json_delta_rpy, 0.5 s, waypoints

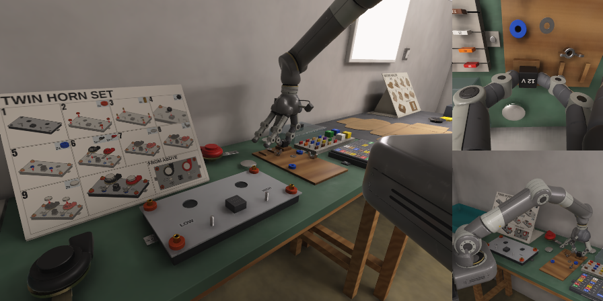R 716 64 48, -1 2 -100, -46 89 3, 23, tips 0 -24 176, 30 119 162, 0 23 178, -30 122 159. Camera -110 383 327, 93 -10 -36, -11 -99 0

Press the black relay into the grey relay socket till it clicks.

{"arm": {"position": {"x": -2.9, "y": 1.6, "z": 34.7}, "rotation": {"roll": 0.0, "pitch": -0.1, "yaw": 0.5}, "grip": 0.05, "thumb": {"thumb_x": 0.0, "thumb_y": 14.5, "thumb_z": -5.0}, "index": {"index_x": 0.0, "index_y": -11.9, "index_z": 8.9}, "middle": {"middle_x": 0.0, "middle_y": -23.0, "middle_z": -9.0}, "ring": {"ring_x": 0.0, "ring_y": -15.3, "ring_z": 10.6}}}
